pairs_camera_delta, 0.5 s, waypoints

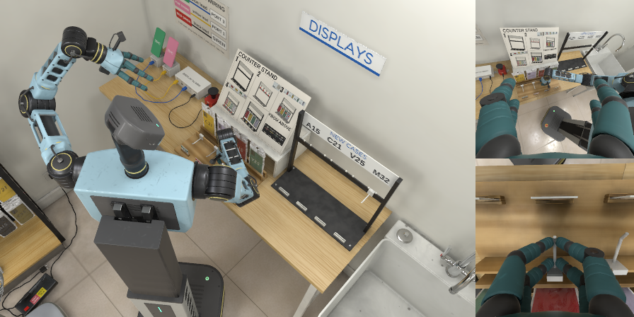R -52 30 1836, 1 55 83, -70 -59 40, 1, tips 19 -8 131, 19 9 131, -19 8 130, -19 -8 131. L -310 -275 1272, 72 26 64, 39 61 -69, 112, tips 19 66 131, 19 -66 131, -19 -66 131, -19 66 131. Base. Camera 1587, 1 -56 -83

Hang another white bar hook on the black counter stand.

R: position x=+87 y=-1 z=-140 rotation rx=+7.6 ry=+7.3 rz=-4.9 grip=-1 thumb thumb_x=+0 thumb_y=+4 thumb_z=-2 index index_x=+0 index_y=-6 index_z=-3 middle middle_x=+0 middle_y=-5 middle_z=-2 ring ring_x=+0 ring_y=+6 ring_z=-3 | L: position x=+0 y=+1 z=-1 | base forward=+0 left=+0 turn_left=+0.0
